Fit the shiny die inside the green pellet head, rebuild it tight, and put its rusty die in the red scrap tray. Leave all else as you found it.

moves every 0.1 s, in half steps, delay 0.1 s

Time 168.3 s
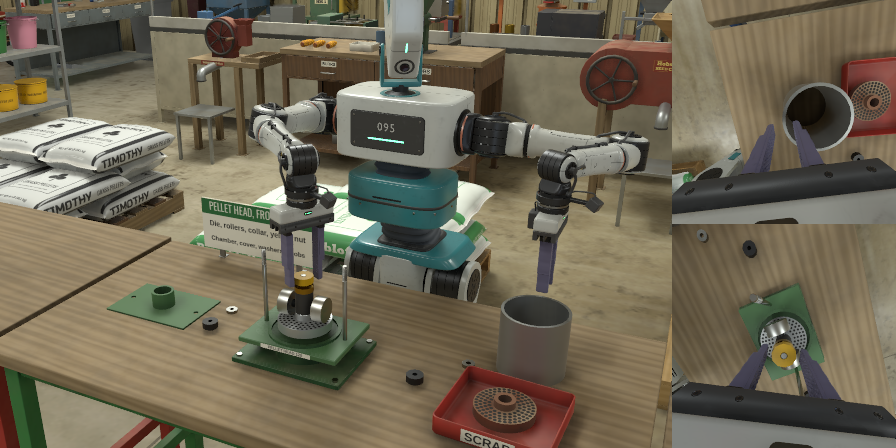C522 R483674607500600500417500444058e460606679 L611679607500600500455500411034e666619657

R500500500500410500500
R498500499500394500500
R500500500502390501500e504500501
R500500500499390502500
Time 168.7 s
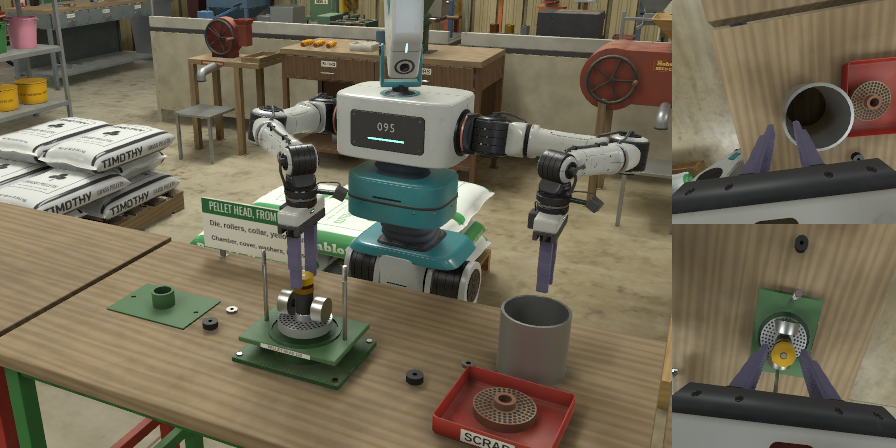C522 R482674607500600500469500405058e459608679 L611679607500600500455500411034e666619657

R500500500500390500500
R500500500502390501500
R500500500500388500500e501502498
R500500500500388500500
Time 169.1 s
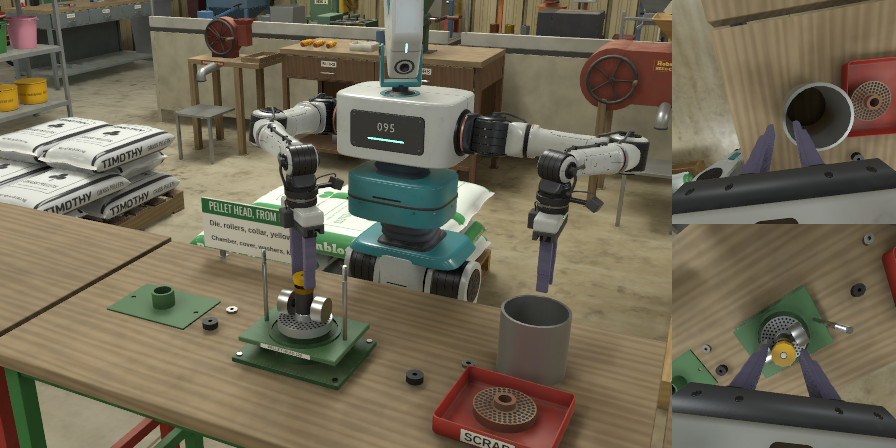C522 R483674607500600500550500414058e460609679 L611679607500600500455500411034e666619657

R498500499500390500500
R500500500500390500500e500502500
R502500501500390500500
R500500500499390502500
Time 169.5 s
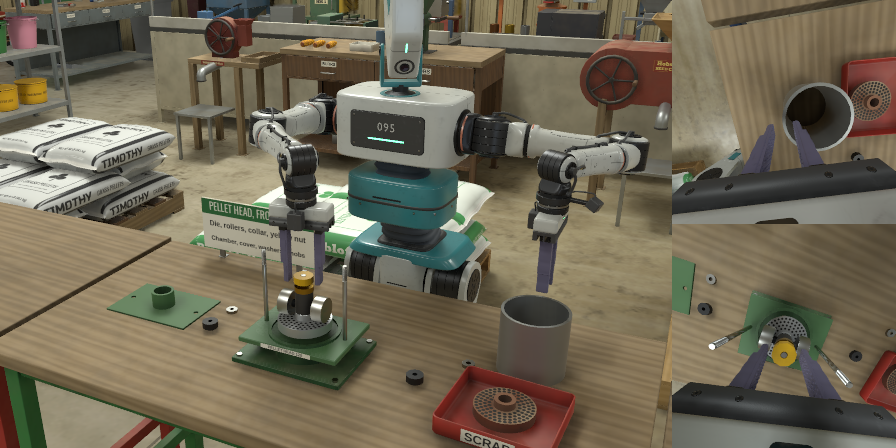C522 R482674607500600500595500470058e460609679 L611679607500600500455500411034e666619657

R500500500499388502500e500498500
R500500500500388500500
R500500500500390500500
R500500500500390500500
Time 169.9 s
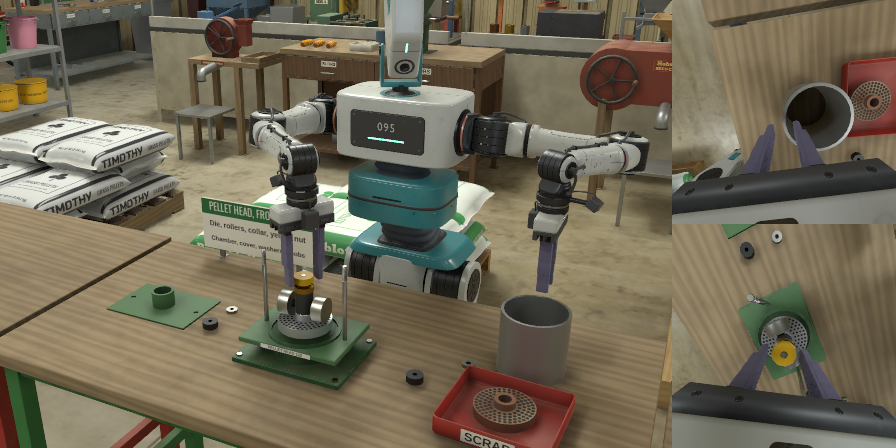C522 R483674607500600500579500561058e459609679 L611679607500600500455500411034e666619657

R500500500500390500500e503496497
R500500500499390502500
R500500500499390502500
R500500500500390500500
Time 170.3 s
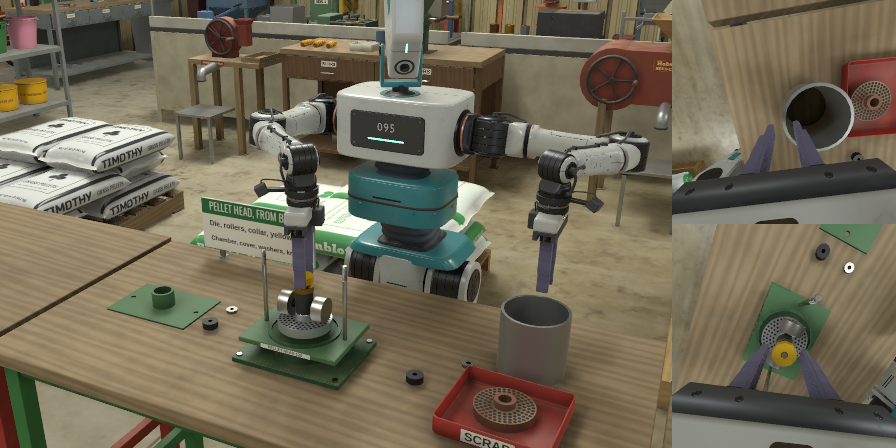C522 R483674607500600500508500600058e459610679 L611679607500600500455500411034e666620657

R500500500500388500500
R500500500500388500500e500498500
R500500500500390500500
R501500498500390500500
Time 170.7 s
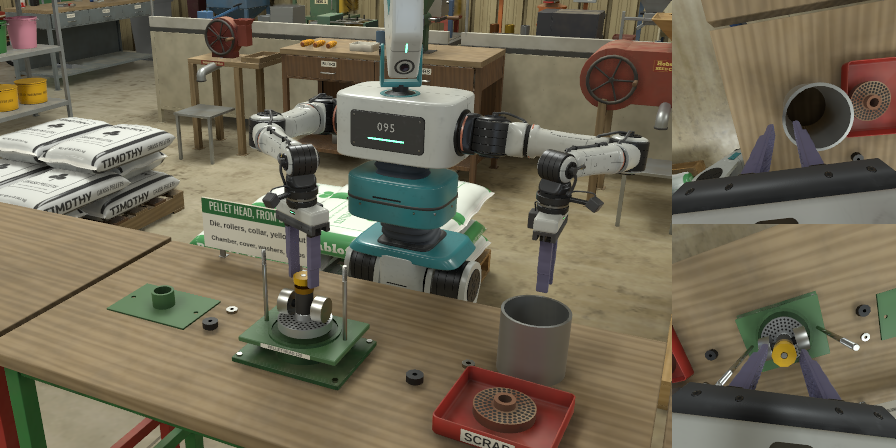C522 R483674607500600500430500572058e459611679 L611679607500600500455500411034e666619657

R500502500500398500500
R500500500500436500500
hold
hold
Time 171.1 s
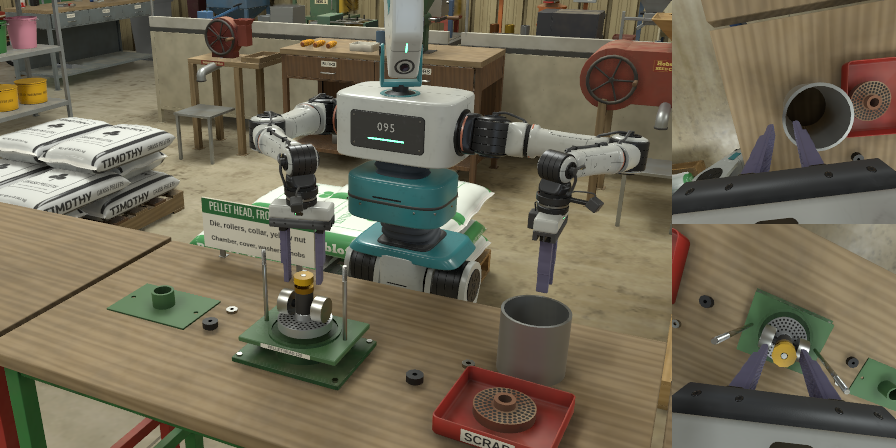C522 R482674607500600500402500520058e459612679 L611679607500600500455500411034e666619657

R500500500500500500500
hold
R500500500500500500460
R500500500500500500460
R500500500500500500460
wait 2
R500500500500500500460
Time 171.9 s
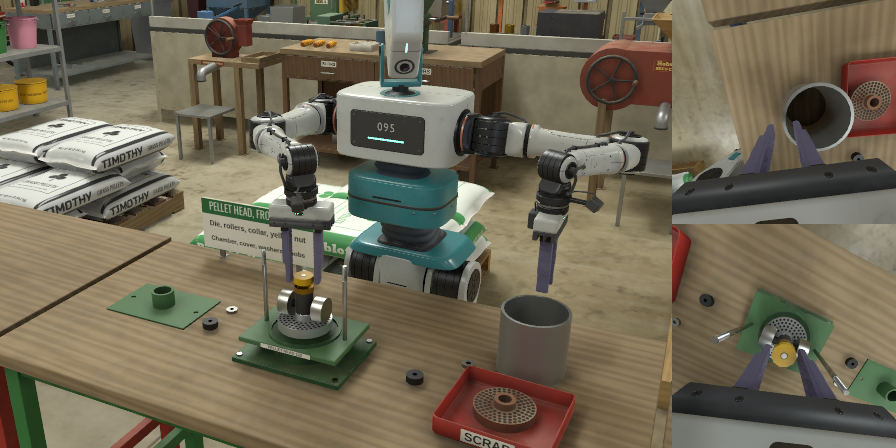C522 R482674607500600500402500520040e459612679 L611679607500600500455500411034e666619657

R500500500500508500500e499492502
R500500500500548500500e499492502
R500500500500588500500
R502500501500606500500
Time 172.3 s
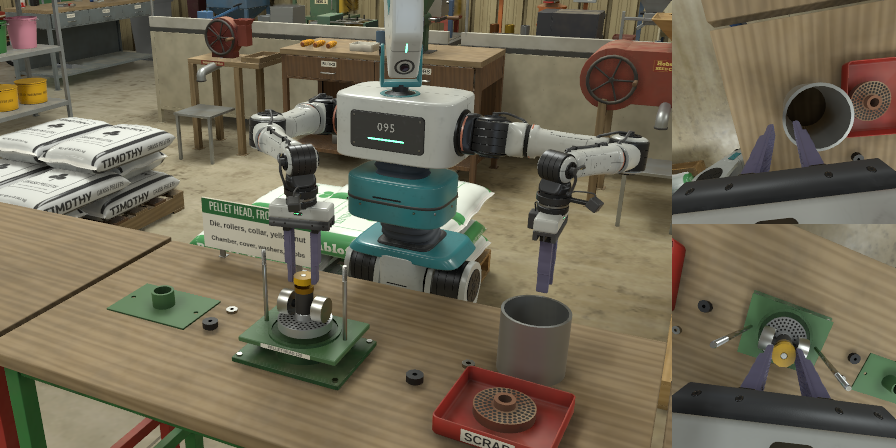C522 R482674607500600500406500535040e460611679 L611679607500600500455500411034e666619657

R502500501500610500500e499496502
R502500501500610500500
R502500499500610500500
R502500499500612500500
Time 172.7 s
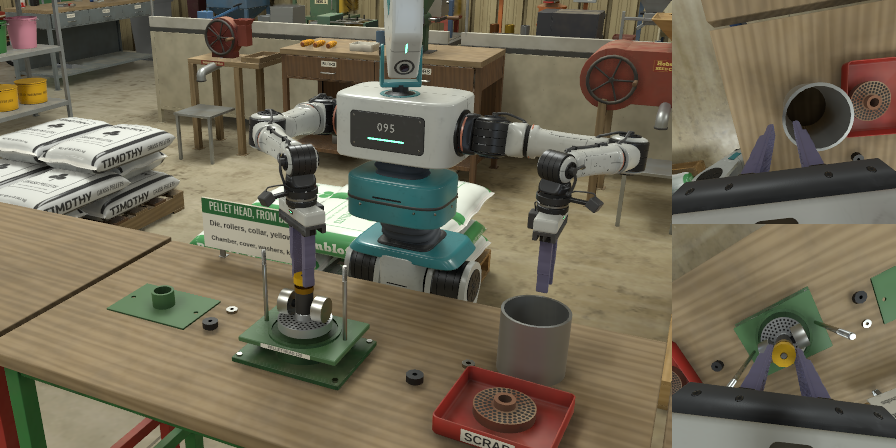C522 R482674607500600500462500592040e459610679 L611679607500600500455500411034e666620657

R502500499500612500500e502494501
R502500499500610500500
R502500499500610500500
R502500499500610500500e502496501
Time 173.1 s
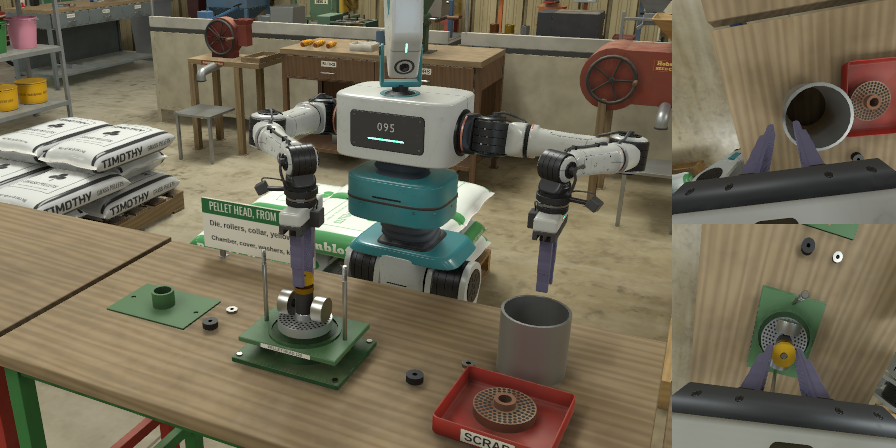C522 R482674608500600500544500590040e459610679 L611678607500600500455500411034e666619657

R501500498500610500500
R501500496500610500500
R501500496500612500500e504496499
R501500496500612500500
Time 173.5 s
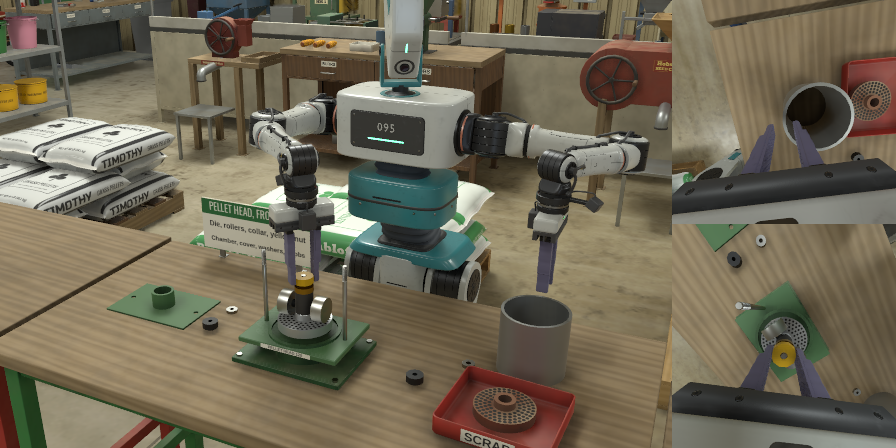C522 R482674608500600500596500527040e460610679 L611679607500600500455500411034e666620657

R501500496500610500500
R501500496500610500500e501496502
R501500498500612500500
R499500498500612500500
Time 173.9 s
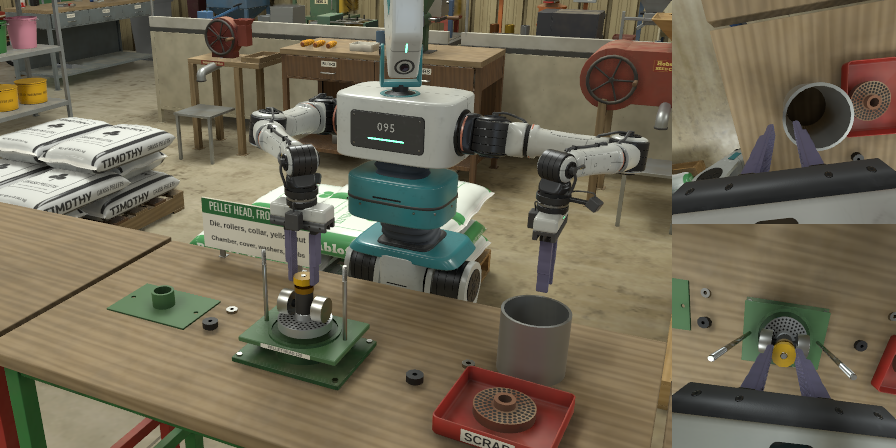C522 R483675608500600500584500446040e460609679 L611678607500600500455500411034e666619657

R499500498500610500500e502494501
R499500498500610500500
R499500498500610500500
R499500498500610500500
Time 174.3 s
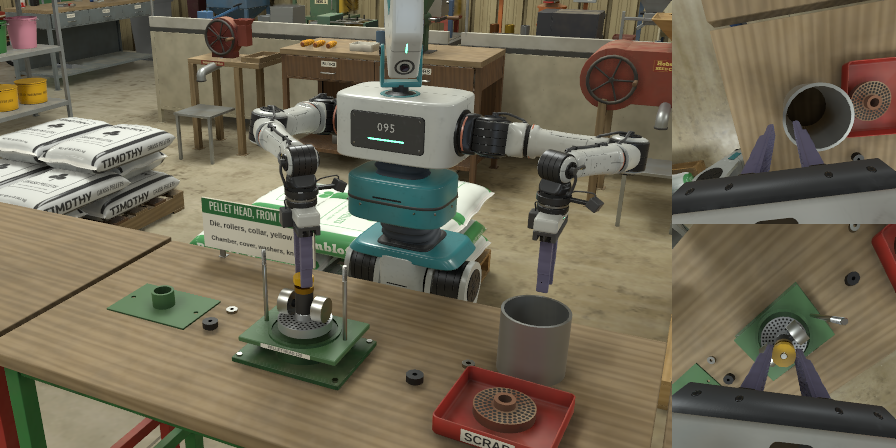C522 R483675608500600500516500401040e460608679 L611679607500600500455500411034e666620657

R499500498499612502500e501494502
R499500498500612500500
R498500499500604500500
R500500500500564500500
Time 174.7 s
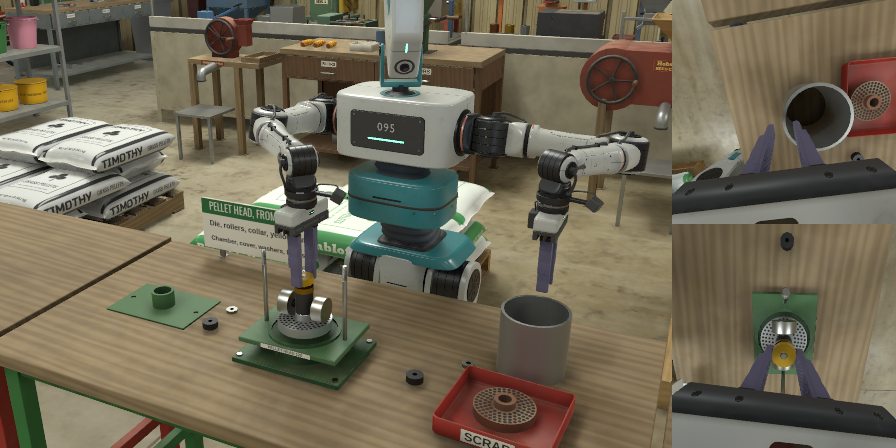C522 R483675607500600500436500423040e460608679 L611679607500600500455500411034e666619657

hold
R500500500
R500500500500500500500
R500500500500500500518
hold
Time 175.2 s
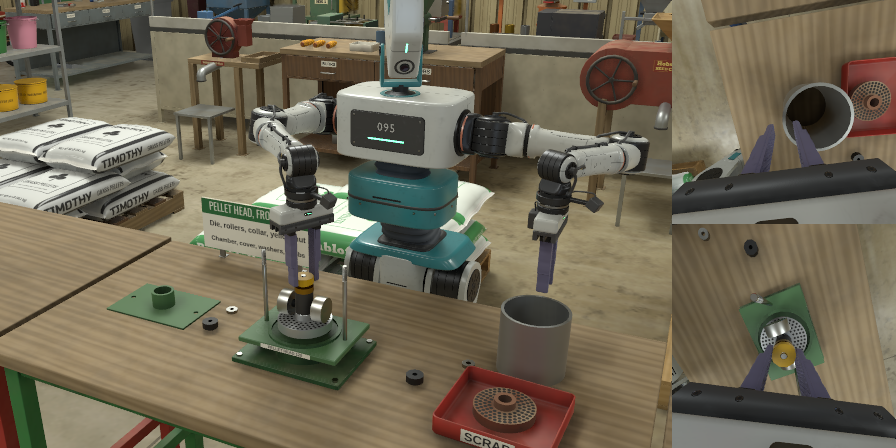C522 R483675607500600500417500444040e460608679 L611679607500600500455500411034e666619657

hold
hold
R500500500500492500500e502492501
R500500500500454500500e502494499
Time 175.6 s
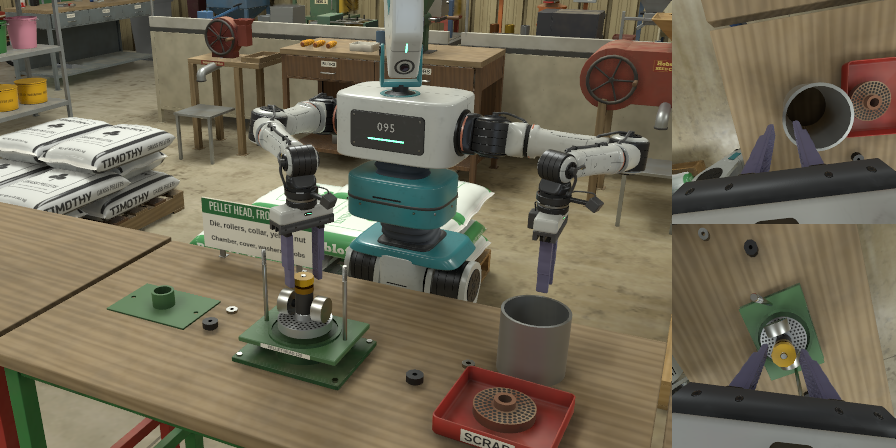C522 R483675607500600500418500443058e460608679 L611679607500600500455500411034e666619657

R500500500499410502500
R500500500500392500500
R498500499500388500500
R498500499500388500500e501500498
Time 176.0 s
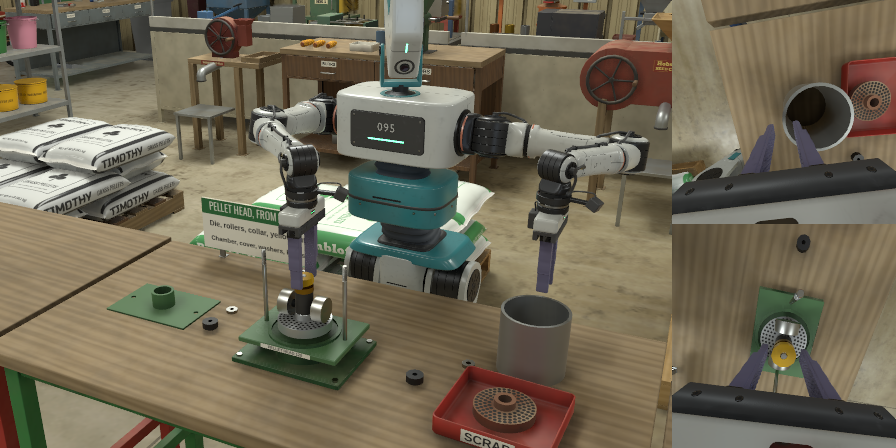C522 R483675607500600500470500404058e460608679 L611679607500600500455500411034e666619657

R500500500500388500500
R502500501500388500500
R502502501502388501500
R500500500500388500500e503498497
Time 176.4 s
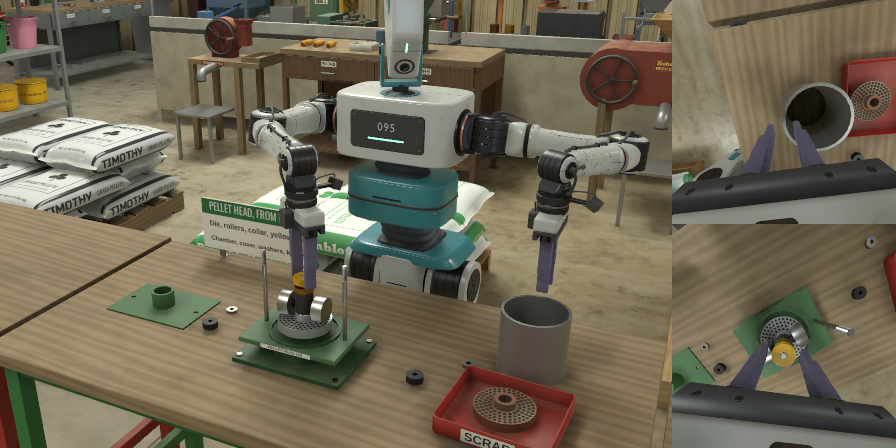C522 R483675607500600500553500415058e459609679 L611679607500600500455500411034e666619657

R500500500500388500500
R498498499499388502500
R500500500500388500500
R500500500500388500500e501500498
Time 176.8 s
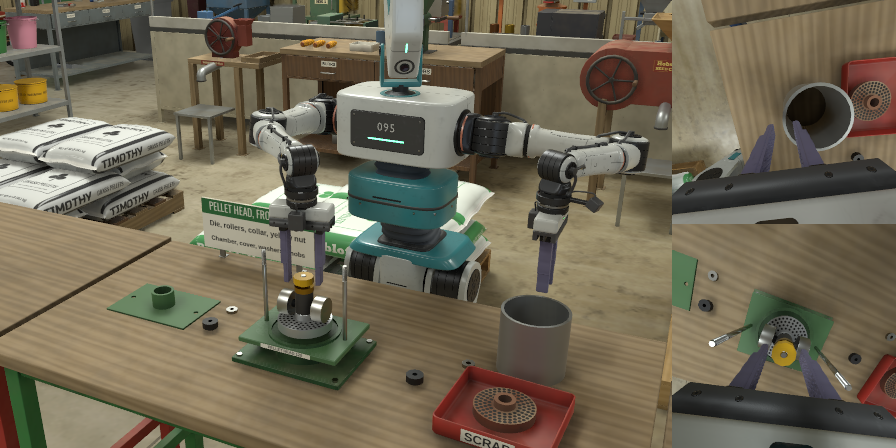C522 R483675607500600500599500484058e460609679 L611679607500600500455500411034e666619657

R500500500500388500500
R500500500500388500500
R500502500500388500500
R500502500499388502500e500498500
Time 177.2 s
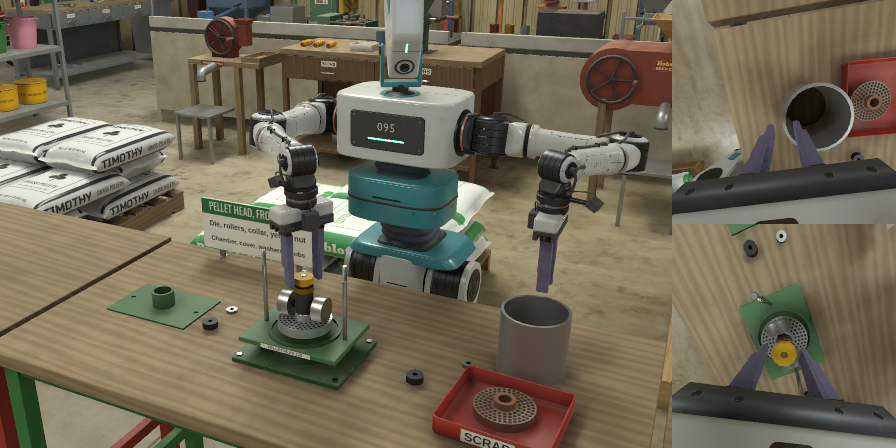C522 R482675607500600500576500564058e460610679 L611679607500600500455500411034e666619657

R500500500499388502500
R500498500500388500500
R500500500500388500500
R500500500500388500500e501500498
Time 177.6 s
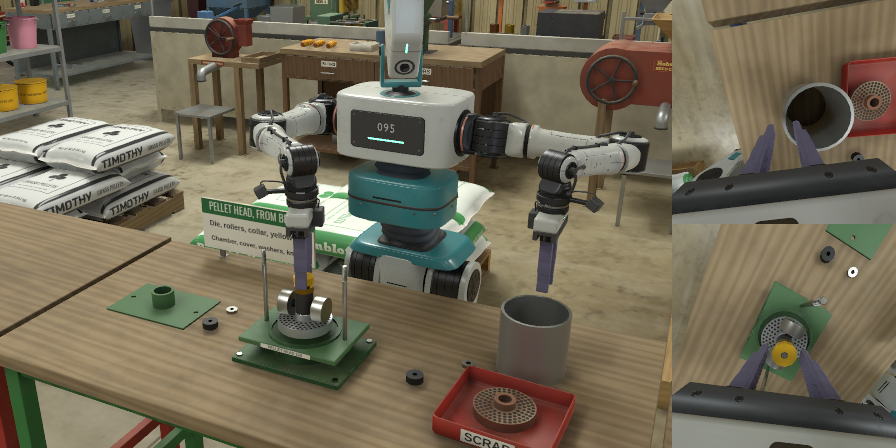C522 R483675607500600500501500600058e460611679 L611679607500600500455500411034e666620657

R500500500500396500460
R500500500500436500460
R500500500500478500460
hold
